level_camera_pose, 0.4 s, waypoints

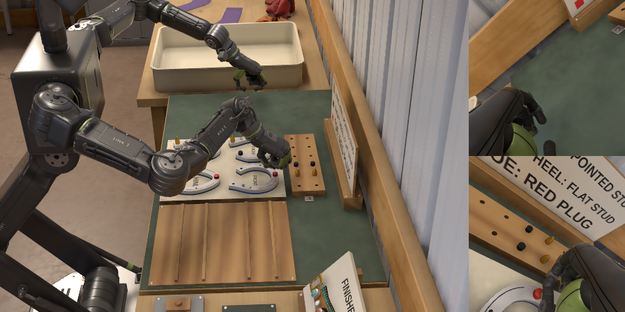R 79 1043 1542, 0 100 -1, 99 -1 -12, 0, tips 17 41 106, 19 50 107, 7 44 63, -10 41 57, -22 40 52. L 16 1034 2006, 0 100 -2, -100 0 -1, 13, tips 17 -27 106, 17 -67 108, 6 -43 74, -10 -40 66, -21 -39 59. Base. Camera 1076, -2 54 84, 100 4 0
R520761636500600499599499488000t500500500i500500500m500500500r500500500l500500500 L504759751500600498400500499013t500500500i500500500m500500500r500500500l500500500 B500500500

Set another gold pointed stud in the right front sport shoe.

R519759636501600499599499488000t504521485i504483486m500500501r499502500l500501500 L504758752500600498400500499013r500500499
